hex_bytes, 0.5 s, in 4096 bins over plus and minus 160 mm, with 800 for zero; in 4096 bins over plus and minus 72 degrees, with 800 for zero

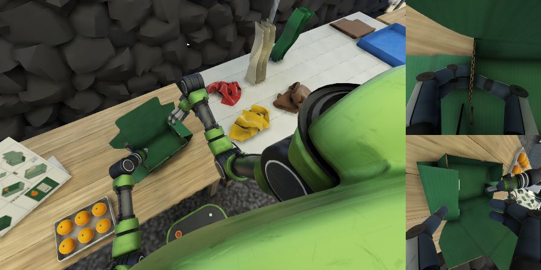R -132 687 468, -54 76 -36, -42 -62 -66, 72, tips 0 -55 146, 12 34 134, -12 34 134. L -350 838 353, -37 83 42, 77 2 64, 0, tips 0 4 125, 12 -10 131, -12 -10 131. Base. Head -29 60. Camera 1669, 0 87 50, 100 0 0

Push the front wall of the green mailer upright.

A589E8CA296893E5939C38008F77B38007C27EE8007C47F380B7FE804800800800FFF800800800800800800800800800800800800800800
